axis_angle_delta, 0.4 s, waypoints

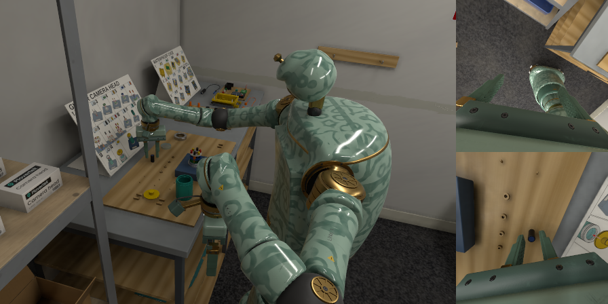R 594 -329 904, -1 -1 -100, 97 23 -1, 30. L 341 271 1021, 0 0 -100, -1 -100 0, 110. Base. Camera 359 801 1586, -5 -87 -50, -100 2 8

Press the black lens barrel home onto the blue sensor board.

right position: 0.0 0.0 0.0; rotation: -0.24 -0.10 -0.97 0.6; gripper: 0.7
left position: -0.1 0.0 0.0; rotation: 0.25 0.43 0.87 0.6
base: 0.0 0.0 0.0
